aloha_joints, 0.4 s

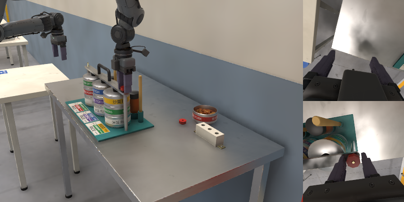R joints 40 96 -91 129 -45 -25 -59, 184 -431 200, -1 -1 -100, -15 -99 1, 41. L joints -29 -5 9 129 4 -99 -15, 257 296 179, 0 0 -100, 0 -100 0, 94. Torso joints 679. Base. Camera -451 -1308 583, 61 69 -38, 75 -66 0
[-0.507, -0.079, 0.166, 2.244, 0.078, -1.732, -0.259, 1.00, 0.706, 1.677, -1.585, 2.252, -0.792, -0.440, -1.021, 0.43, 0.679, 0.000, 0.000, 0.000]

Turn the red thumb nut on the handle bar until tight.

[-0.508, -0.079, 0.166, 2.245, 0.078, -1.732, -0.259, 1.00, 0.701, 1.677, -1.581, 2.253, -0.790, -0.441, -1.109, 0.01, 0.679, 0.000, 0.000, 0.000]
